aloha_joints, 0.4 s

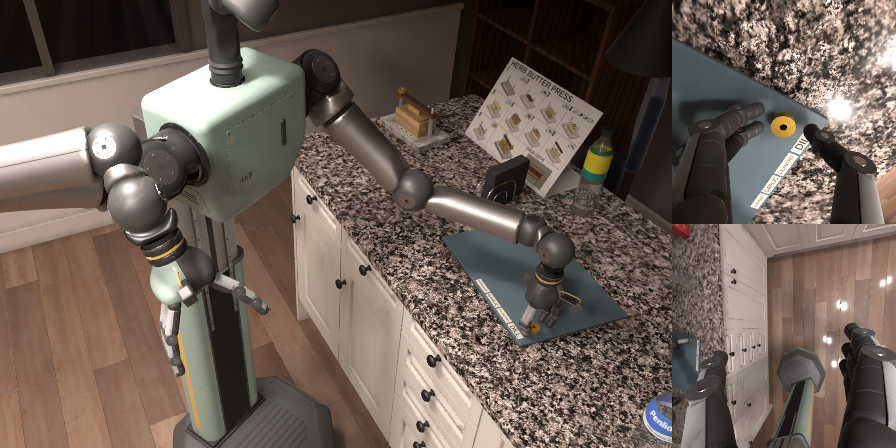R joints 40 114 -4 139 -75 27 -104, 380 -386 451, 43 8 -90, -38 -89 -26, 126, tips 0 -75 145, 23 74 147, 0 74 147, -23 74 147. L joints 44 8 10 47 -37 -91 103, 680 320 40, 1 0 -100, -20 -98 0, 45, tips 0 32 145, 23 -30 147, 0 -31 147, -23 -102 129. Torso joints 919. Base. Camera 895 -804 1187, -45 63 -63, 81 59 1
[0.762, 0.147, 0.168, 0.818, -0.648, -1.581, 1.795, 0.35, 0.000, 0.032, 0.145, 0.023, -0.030, 0.147, 0.000, -0.031, 0.147, -0.023, -0.102, 0.129, 0.700, 1.994, -0.078, 2.421, -1.309, 0.468, -1.817, 1.00, 0.000, -0.075, 0.145, 0.023, 0.074, 0.147, 0.000, 0.074, 0.147, -0.023, 0.074, 0.147, 0.919, 0.000, 0.000, 0.000]

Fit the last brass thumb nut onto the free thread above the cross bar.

[0.762, 0.155, 0.150, 0.791, -0.630, -1.547, 1.786, 0.35, 0.000, 0.031, 0.145, 0.023, -0.030, 0.147, 0.000, -0.031, 0.147, -0.023, -0.102, 0.129, 0.697, 1.995, -0.074, 2.420, -1.309, 0.469, -1.816, 1.00, 0.000, -0.075, 0.145, 0.023, 0.074, 0.147, 0.000, 0.074, 0.147, -0.023, 0.074, 0.147, 0.919, 0.000, 0.000, 0.000]
